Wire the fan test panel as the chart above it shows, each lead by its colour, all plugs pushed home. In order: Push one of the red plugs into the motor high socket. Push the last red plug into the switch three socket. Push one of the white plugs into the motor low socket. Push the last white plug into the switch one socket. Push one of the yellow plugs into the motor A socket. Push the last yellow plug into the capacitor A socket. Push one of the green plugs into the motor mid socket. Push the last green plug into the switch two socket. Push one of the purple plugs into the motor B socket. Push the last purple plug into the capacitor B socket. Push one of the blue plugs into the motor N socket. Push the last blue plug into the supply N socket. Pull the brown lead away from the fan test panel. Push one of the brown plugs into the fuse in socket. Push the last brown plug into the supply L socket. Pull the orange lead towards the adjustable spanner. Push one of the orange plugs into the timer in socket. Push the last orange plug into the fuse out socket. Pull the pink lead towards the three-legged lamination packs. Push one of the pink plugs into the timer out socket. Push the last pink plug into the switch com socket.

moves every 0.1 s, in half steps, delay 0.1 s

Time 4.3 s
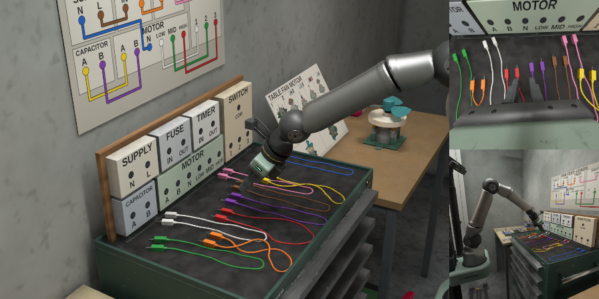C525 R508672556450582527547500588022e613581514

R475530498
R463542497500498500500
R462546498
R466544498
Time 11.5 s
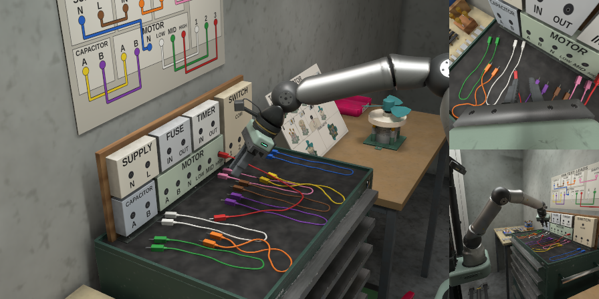C525 R502662558443582493487500599022e622597544

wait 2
R492516493500498500500
R486534484
R482550480
R481558478
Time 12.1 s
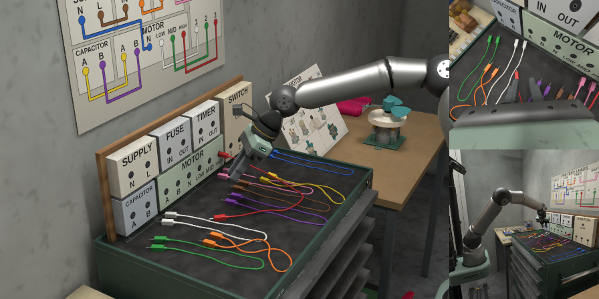C525 R500665557443582492486500599022e621598545

R480560476
R480558474
R481552478
R484546483
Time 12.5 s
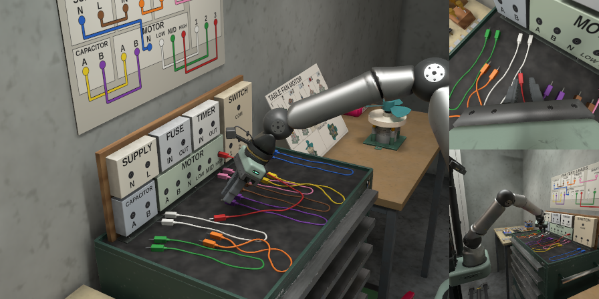C525 R496678551443582492486500599022e614600546

R489536490
R491528495
R495518498
hold
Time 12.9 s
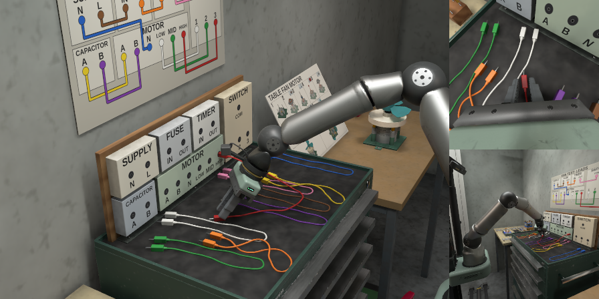C525 R493687549443582492486500599022e609603546

R500500500
R500500500499500498478
hold
hold
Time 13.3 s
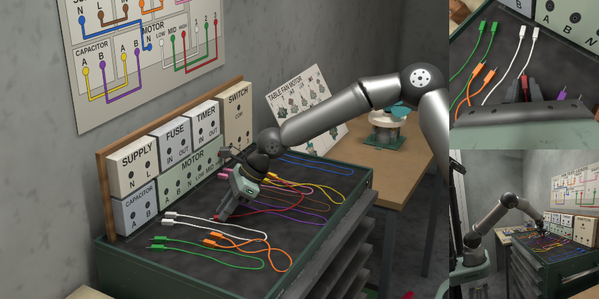C525 R492688549443582492486500599022e608603546

hold
hold
hold
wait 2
R503478503501504502500
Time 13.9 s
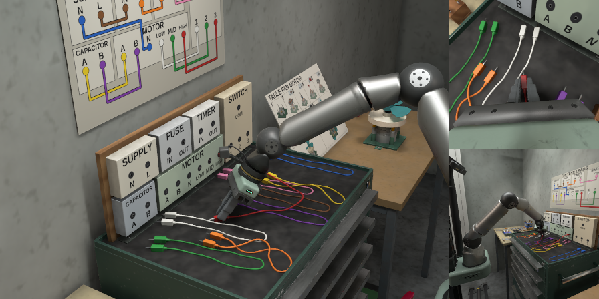C525 R492688548444582492486500599012e608603546

R506452504501508502500
R513424505500512500500
R518412516499516498500e534464469
R526426543500520500500e535472475
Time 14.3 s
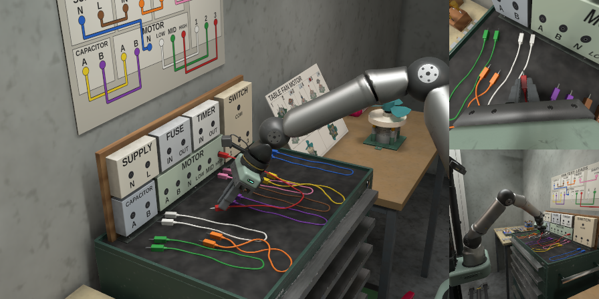C525 R494678549443582495492500600012e612597542

R530450572500524500500e530480484
R531476589500522500500
R534496599500516500500
R533506603500516500500
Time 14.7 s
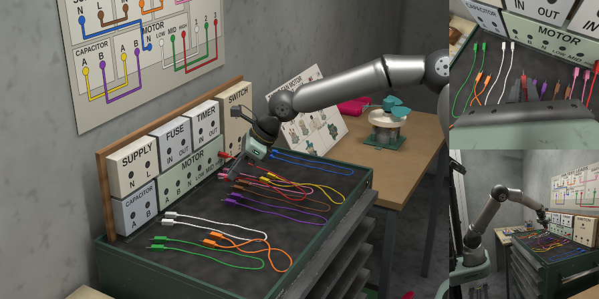C525 R500666563443582505508500600012e618593539

R536504604501520502500
R535504603501520502500
R535506603500518500500
R535506603500518500500
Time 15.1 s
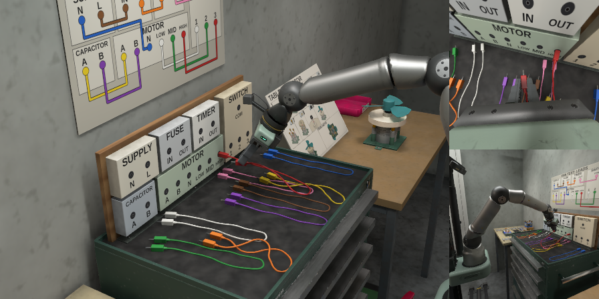C525 R508667587443581513522500598012e622597544

R535506603500520500500e508526527
R535508603502520499500
R535510603502518499500
R536512600501518502500
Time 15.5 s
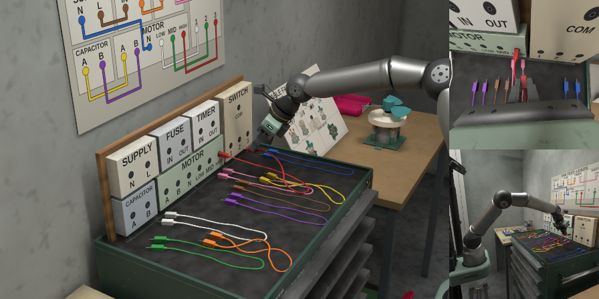C525 R517668610446582521536500593012e623602550

R536516600501520502500
R529518594500518500500
R519516581502514499500
R500512559502510499500
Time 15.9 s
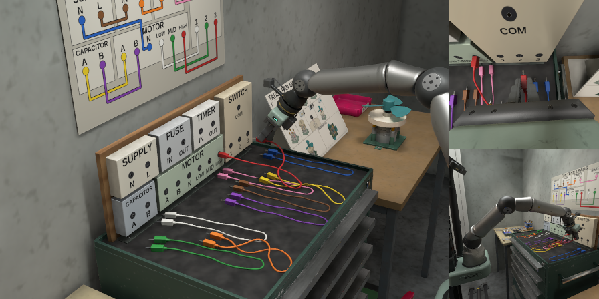C525 R524672632449582528549501587012e621610556

R484504533500506500500
R482500515
hold
R498500501
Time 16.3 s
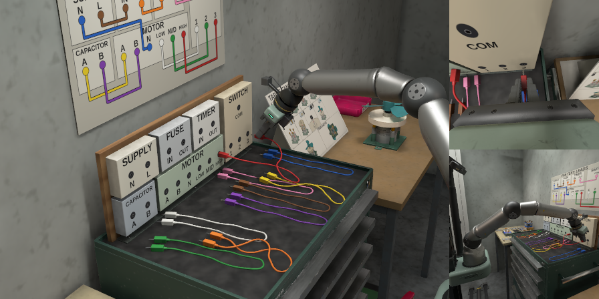C525 R523673641451582530553500585012e616616560

hold
hold
hold
R494500505
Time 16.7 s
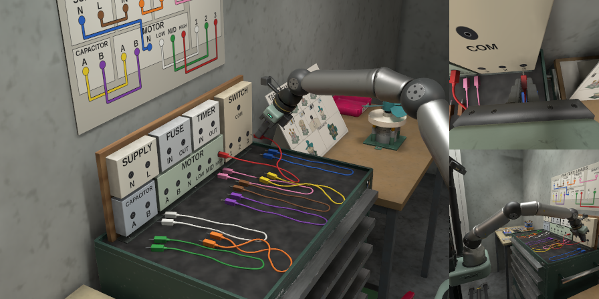C525 R522673641451582531553500585012e616617560

R486500508501500502500
R483502510
R483500510
R482500513
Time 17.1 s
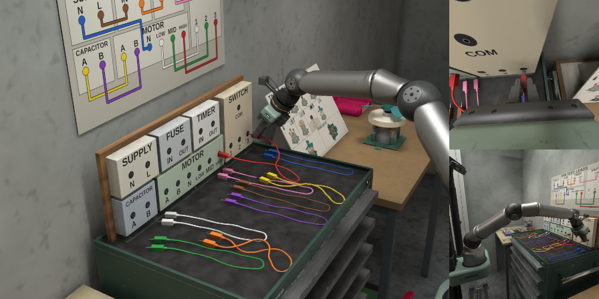C525 R520673642450581531553500585012e613619561

R477500513503500501500
R475500513503500503500
R472502515502500505500
R475502513
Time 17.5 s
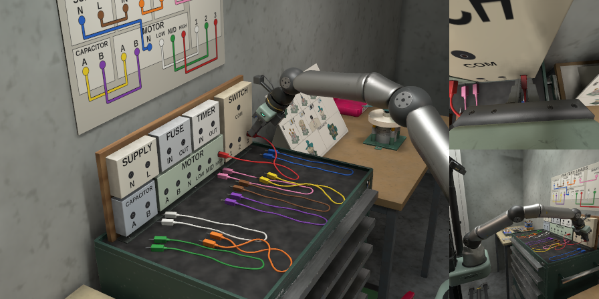C525 R517673644451582531553500585012e608622561

R475502513505500506500
hold
hold
R489502505504500505500
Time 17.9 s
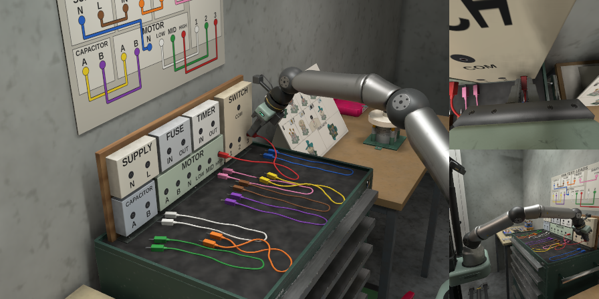C525 R517673645451582530553500585012e607624562

R498502501503500503510e517494503
R499502498501498502500
hold
hold
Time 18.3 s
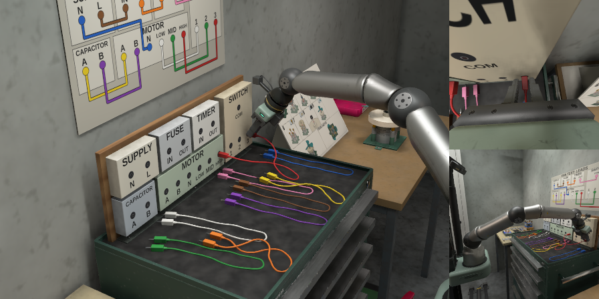C525 R516674644451582530553500585022e609623562

R502496499
R510480493
R513464481
R499462454500496500500
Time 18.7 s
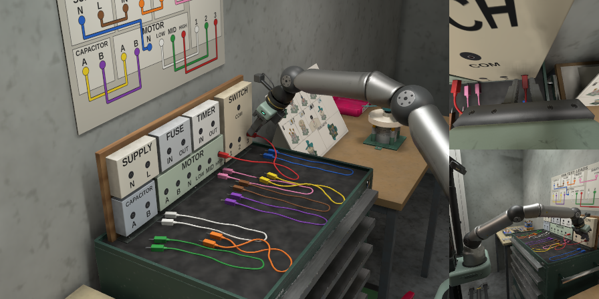C525 R518671643450581531553500585022e611621562

R476472427500492500500
R458486411500488500500
R449498407499486498500
R445506406499488498500
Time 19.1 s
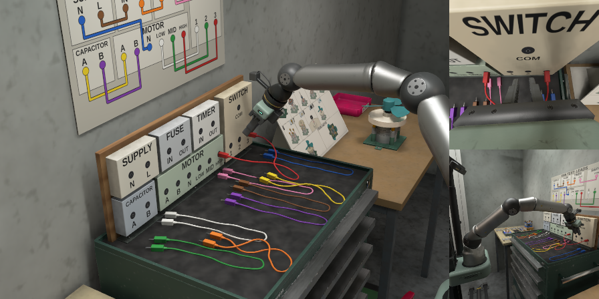C525 R512666627448581527547500588022e613612556

R446506406500488500500
R447504407500486500500e486482480
R445504408500486500500e483488481
R445504408499488498500
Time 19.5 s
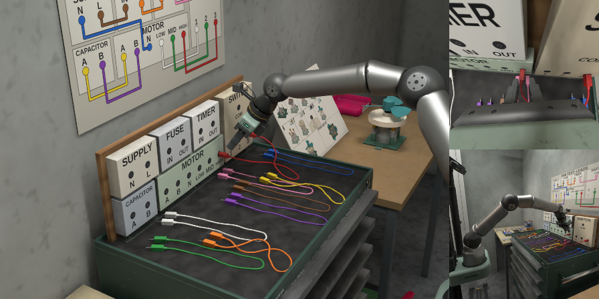C525 R499667606446581522538500593022e610606550

R446502406499488498500
R446504406498488501500
R447506407498486501500
R447506407500486500500
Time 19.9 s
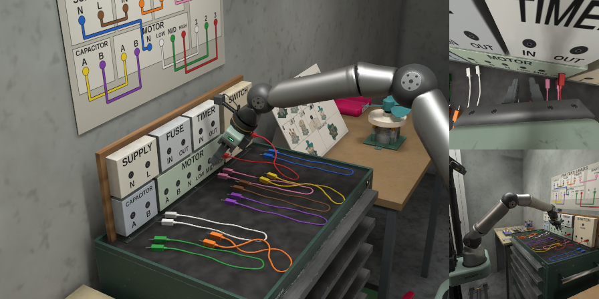C525 R487668585445582517529500596022e604603544

R447504407500488500500
R450502413500488500500e468502482
R457502423500490500500e470504487
R467504442499492498500
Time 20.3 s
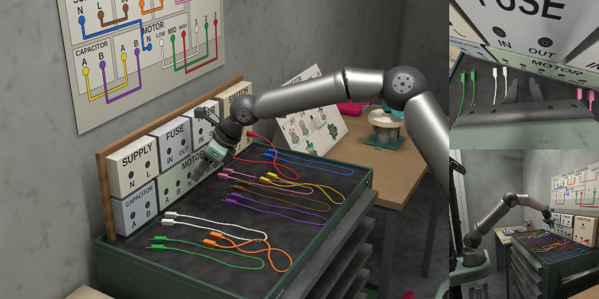C525 R476668565443582511519500598022e596602539

R477502460500494500500
R487502482
R497500493
R499500498
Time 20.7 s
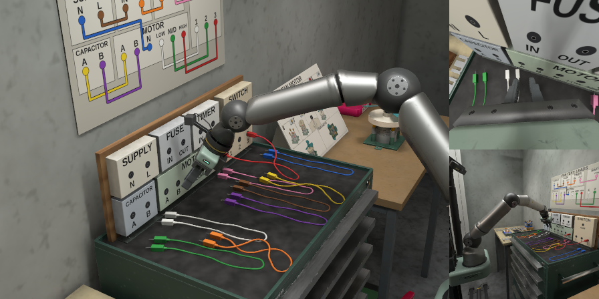C525 R471669558443582510516500599022e592602537

hold
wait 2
R489518496
R479536492500498500500
R468550488
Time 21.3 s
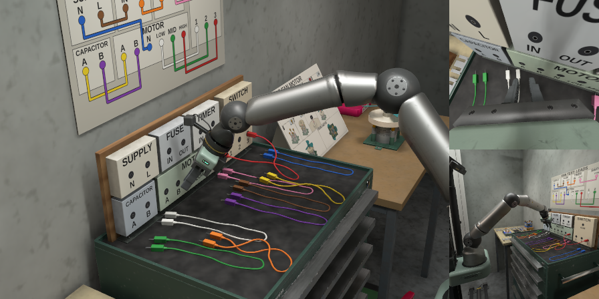C525 R471670557443582510516500599022e591603537

R465554485
R467552486
R475546489
R482536495500500500500
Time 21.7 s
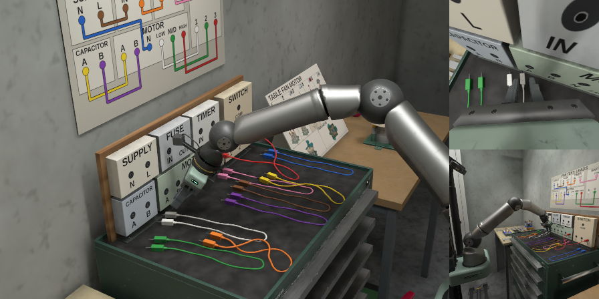C525 R463682554443582509515500599022e583609537

R489530500
R494516501
R498506501
R500502500
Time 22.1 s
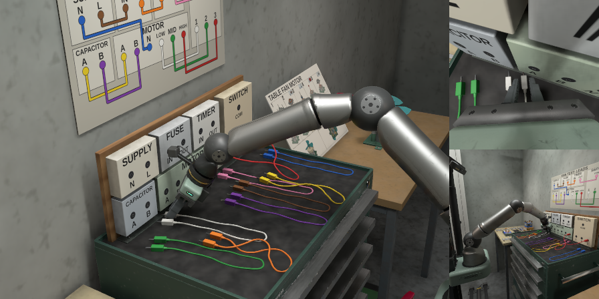C525 R460688554443582509515500599022e579613537

R501502502500500500478
R500500500
hold
hold
